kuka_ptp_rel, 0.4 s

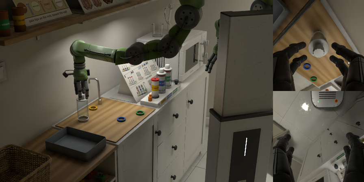R joints -13 -44 78 84 106 164 29, 366 -129 1031, 0 0 -100, 0 100 0, 126, tips 18 -74 147, 18 74 147, -18 74 147, -18 -74 147. L joints 58 29 31 36 139 120 -95, 377 665 961, 0 -1 -100, 100 6 0, 59, tips 19 38 146, 18 -38 147, -18 -37 146, -18 38 147. Torso joints 825. Base. Camera -1525 891 1749, 89 -25 -38, -27 -96 -1

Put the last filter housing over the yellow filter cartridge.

L: PTP_REL {A1 -0.11, A2 1.32, A3 -4.03, A4 -0.55, A5 2.59, A6 -5.09, A7 2.90}
L: GRIP(46.3)
L: SET_thumb({thumb_x -0.1, thumb_y -7.0, thumb_z 0.0})
L: SET_index({index_x 0.0, index_y 7.1, index_z 0.0})
L: SET_middle({middle_x 0.0, middle_y 7.6, middle_z 0.0})
L: SET_ring({ring_x 0.0, ring_y -7.4, ring_z 0.0})
